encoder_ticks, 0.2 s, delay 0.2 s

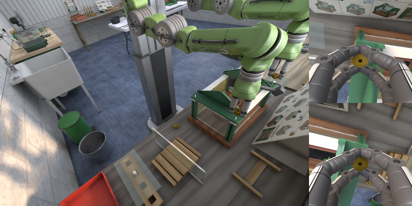R joints -5 19 51 28 138 121 -142, 615 -152 231, 0 0 -100, 27 -96 0, 0, tips 19 -5 146, 18 7 146, -18 4 146, -18 -7 147. L joints -5 19 58 17 39 -116 141, 616 148 232, -1 0 -100, 12 -99 0, 0, tips 19 5 146, 18 -6 146, -18 -6 147, -18 5 146. Torso joints 833. Base. Camera 753 -567 661, -64 36 -68, 61 78 -17
1991,2269,2624,2368,3619,3429,432,0,19,-5,146,18,7,146,-18,4,146,-18,-7,147,1987,2270,2703,2245,2489,728,3650,0,19,5,146,18,-6,146,-18,-6,147,-18,5,146,833,0,0,2048

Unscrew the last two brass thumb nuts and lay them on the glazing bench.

2031,2075,2731,2504,3571,3509,654,0,19,3,142,18,-7,140,-18,-9,140,-18,7,140,2025,2085,2828,2345,2522,667,3418,0,19,-3,142,18,6,140,-18,7,141,-18,-8,139,833,0,0,2048
